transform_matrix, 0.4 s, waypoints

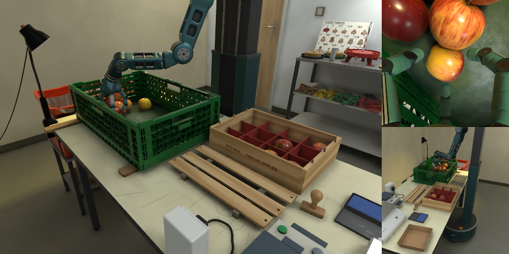R 454 -241 79, 0 0 -100, -55 84 1, 77, tips 0 -47 152, 40 23 152, -41 24 152. Base. Camera 893 797 532, -59 -67 -45, -75 67 0
matrix: -0.838 -0.545 -0.003 0.454 -0.545 0.838 0.005 -0.241 0.000 0.006 -1.000 0.079; gripper: 0.077; thumb: 0.000 -0.047 0.152; index: 0.040 0.023 0.152; middle: -0.041 0.024 0.152
base: 0.000 0.000 0.000

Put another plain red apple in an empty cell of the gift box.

matrix: -0.839 -0.544 0.001 0.454 -0.544 0.839 0.002 -0.241 -0.002 0.001 -1.000 0.067; gripper: 0.074; thumb: 0.000 -0.044 0.152; index: 0.038 0.022 0.152; middle: -0.039 0.023 0.152
